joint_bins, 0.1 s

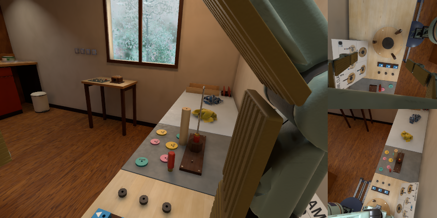R joints 69 23 120 0 37 -69, 252 -577 409, 0 0 -100, 0 100 0, 176. Torso joints 288. Base. Camera 194 -654 516, 90 26 -36, 30 -95 5

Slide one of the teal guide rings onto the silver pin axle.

128 128 128 128 128 128 255 128 143 128 128
